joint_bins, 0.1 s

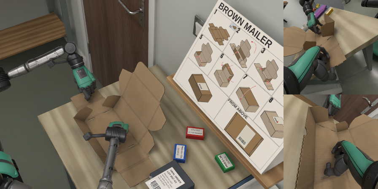R joints 74 44 -80 97 78 -47 -12, 528 -59 799, 3 2 -100, 48 88 3, 23, tips 18 19 106, 17 71 108, 6 44 74, -10 40 66, -22 39 60. L joints 44 33 -19 77 78 -94 -75, 529 224 797, 0 -5 -100, -1 100 -5, 19, tips 17 -23 107, 17 -70 107, 6 -43 74, -10 -40 66, -21 -39 60. Torso joints 211. Base. Camera 153 -888 2083, 34 57 -74, 85 -52 -1

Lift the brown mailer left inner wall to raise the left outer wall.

128 128 128 128 128 128 128 82 128 128 128 128 128 128 128 128 128 128 128 128 128 128 128 127 127 132 124 135 126 125 50 128 128 128 127 127 129 128 128 128 128 128 128 128 128 128 128 128 128 128
